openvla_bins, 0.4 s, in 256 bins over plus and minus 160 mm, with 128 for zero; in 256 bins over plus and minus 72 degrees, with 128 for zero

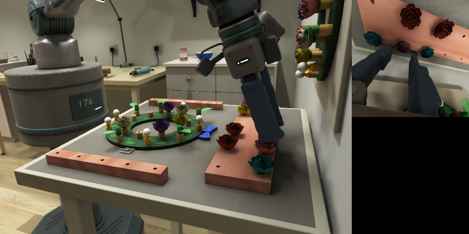R 163 8 451, 40 88 26, 34 -40 85, 43. Camera 1024, -5 -95 -31

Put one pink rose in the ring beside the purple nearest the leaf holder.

129 138 130 128 128 128 123
